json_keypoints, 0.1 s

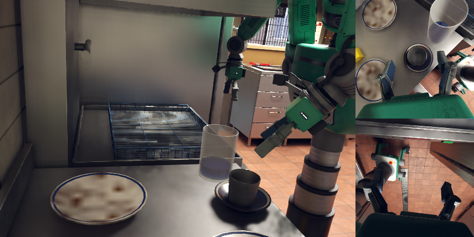R 294 -288 106, 0 0 -100, 0 -100 0, 116. L 395 362 156, 55 -27 -79, -45 -90 0, 92. Base. Camera 656 966 390, -11 -95 -30, -99 9 9
{"right": {"points": [293.9, -287.8, 225.7, 293.7, -220.0, 105.6, 293.7, -356.0, 105.8]}, "left": {"points": [328.8, 394.9, 250.8, 369.9, 312.3, 155.8, 419.7, 412.5, 156.3]}, "base": [0.0, 0.0, 0.000]}

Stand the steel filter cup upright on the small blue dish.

{"done": true}
